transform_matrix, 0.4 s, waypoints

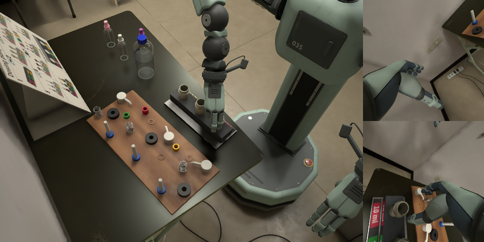R 429 -72 125, -1 0 -100, 71 70 0, 66, tips 13 0 104, 20 76 105, 5 82 105, -8 34 55. L 485 282 216, 0 0 -100, -100 0 0, 81, tips 13 10 103, 18 -89 104, 3 -89 105, -11 -90 102. Base. Camera 845 208 827, -39 -40 -83, -73 69 1
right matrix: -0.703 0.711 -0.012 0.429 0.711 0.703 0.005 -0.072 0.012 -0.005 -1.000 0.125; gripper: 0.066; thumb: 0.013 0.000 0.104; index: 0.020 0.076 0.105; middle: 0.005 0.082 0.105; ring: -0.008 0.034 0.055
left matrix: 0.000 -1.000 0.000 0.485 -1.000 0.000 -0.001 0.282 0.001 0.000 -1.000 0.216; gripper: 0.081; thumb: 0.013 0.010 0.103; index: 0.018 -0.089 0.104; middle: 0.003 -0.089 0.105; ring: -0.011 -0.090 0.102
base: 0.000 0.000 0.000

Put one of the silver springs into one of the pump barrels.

right matrix: -0.703 0.711 -0.016 0.521 0.711 0.703 -0.005 -0.060 0.008 -0.015 -1.000 0.102; gripper: 0.039; thumb: 0.013 0.014 0.104; index: 0.020 0.064 0.105; middle: 0.005 0.064 0.105; ring: -0.008 0.034 0.054
left matrix: 0.000 -1.000 0.000 0.487 -1.000 0.000 0.000 0.282 0.000 0.000 -1.000 0.215
